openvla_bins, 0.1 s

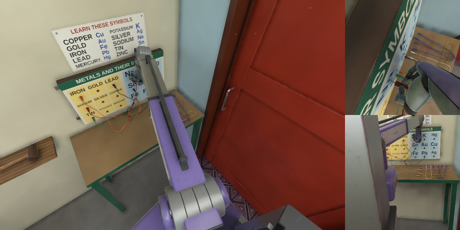R -250 -206 965, -79 47 39, 54 25 80, 0, tips 19 37 105, 19 57 103, 7 32 70, -8 29 64, -17 31 57. Base. Camera 855, 0 -67 -74

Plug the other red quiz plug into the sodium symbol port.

128 128 128 130 128 130 0 128 129 128 128 128 128 128 128 128 128 128 128 128 128 128 128 128 128
